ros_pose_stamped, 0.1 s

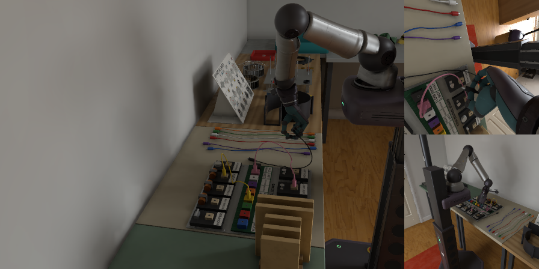R 330 -8 155, 25 53 -81, -81 -35 -48, 2, tips 18 34 106, 20 57 108, 6 45 63, -10 43 56, -22 41 51. Base. Camera 279 1360 885, 25 -85 -46, -97 -25 -6
pose: {position: {x: 0.3303, y: -0.0076, z: 0.1552}, orientation: {x: -0.820, y: 0.482, z: 0.027, w: 0.307}}
gripper: {position: 0.0022}
thumb: {thumb_x: 0.0176, thumb_y: 0.0341, thumb_z: 0.1059}
index: {index_x: 0.0195, index_y: 0.0572, index_z: 0.1080}
middle: {middle_x: 0.0062, middle_y: 0.0453, middle_z: 0.0631}
ring: {ring_x: -0.0100, ring_y: 0.0429, ring_z: 0.0561}
little: {little_x: -0.0219, little_y: 0.0413, little_z: 0.0511}
base: {forward: 0.0000, left: 0.0000, turn_left: 0.000}

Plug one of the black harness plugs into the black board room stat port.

pose: {position: {x: 0.4031, y: 0.0091, z: 0.1433}, orientation: {x: -0.702, y: 0.642, z: 0.124, w: 0.283}}
gripper: {position: 0.0000}
thumb: {thumb_x: 0.0186, thumb_y: 0.0407, thumb_z: 0.1023}
index: {index_x: 0.0198, index_y: 0.0501, index_z: 0.1042}
middle: {middle_x: 0.0062, middle_y: 0.0454, middle_z: 0.0630}
ring: {ring_x: -0.0102, ring_y: 0.0424, ring_z: 0.0564}
little: {little_x: -0.0214, little_y: 0.0411, little_z: 0.0515}
base: {forward: -0.0002, left: 0.0000, turn_left: 0.000}
